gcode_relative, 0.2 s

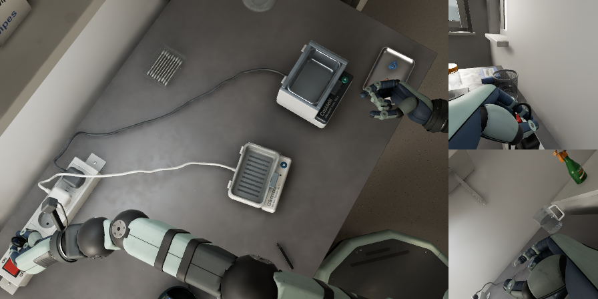R 490 157 191, -6 100 7, 98 7 -16, 18, tips 13 18 104, 13 61 105, 5 36 62, -8 34 55. L 400 865 111, 58 53 -62, 67 -75 -2, 0, tips 15 -32 104, 14 -44 103, 5 -38 53, -8 -36 47. Camera 258 506 1037, 24 -7 -97, -23 -97 1

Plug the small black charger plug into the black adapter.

T1 G91 G1 X-0.4 Y0.2 Z0.2
T2 G91 G1 X-0.9 Y-0.3 Z0.9 A0.0 B0.0 C0.0 S6.9
T2 M100 (thumb) -1.3 13.4 3.1
T2 M100 (index) -2.1 -12.9 3.0
T2 M100 (middle) 0.0 1.0 7.1
T2 M100 (ring) 0.0 1.5 4.6
